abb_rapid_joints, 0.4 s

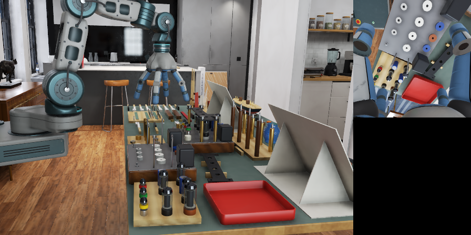R joints 63 -60 5 101 1 74 38, 479 -171 297, 0 0 -100, 75 -67 0, 160, tips 0 -93 158, 93 0 158, 0 93 158, -93 0 158. Torso joints 592. Base. Camera -113 -1197 470, 53 82 -21, 84 -54 2
MoveAbsJ [63.2,-59.8,5.2,100.6,0.8,74.2,37.6], vmax, fine, tool0;
g_MoveTo 160.4;
Set_thumb [0.0,-93.3,157.5];
Set_index [93.1,0.0,157.6];
Set_middle [0.0,93.1,157.6];
Set_ring [-93.1,0.0,157.6];
Set_torso [591.8];
Set_base [0.0,0.0,0.0];

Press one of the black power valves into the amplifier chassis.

MoveAbsJ [62.9,-59.0,5.4,101.2,0.5,73.5,41.5], vmax, fine, tool0;
